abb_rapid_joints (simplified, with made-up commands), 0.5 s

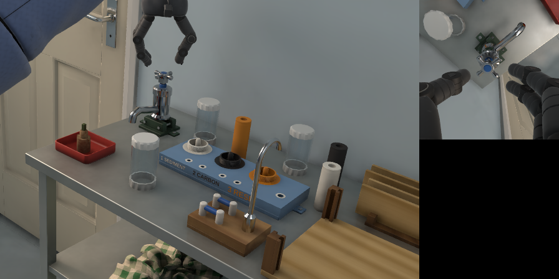R joints 123 11 -120 82 -67 30 28, 888 21 1018, 11 3 -99, -67 74 -5, 58, tips 0 -41 176, 15 39 178, -15 39 178. Torso joints 558. Camera -180 -831 1425, 77 49 -42, 58 -81 11
MoveAbsJ [123.0,10.6,-120.4,81.9,-67.2,29.6,28.0], v10, fine, tool0;
g_MoveTo 58.1;
Set_thumb [0.0,-41.2,176.3];
Set_index [15.2,39.3,178.2];
Set_middle [-15.2,39.5,178.2];
Set_torso [557.8];

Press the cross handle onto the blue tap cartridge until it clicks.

MoveAbsJ [128.7,25.2,-115.8,111.5,-56.3,-5.1,44.6], v300, fine, tool0;
g_MoveTo 69.5;
Set_thumb [0.0,-46.5,176.3];
Set_index [15.2,45.4,178.1];
Set_middle [-15.2,45.1,178.1];
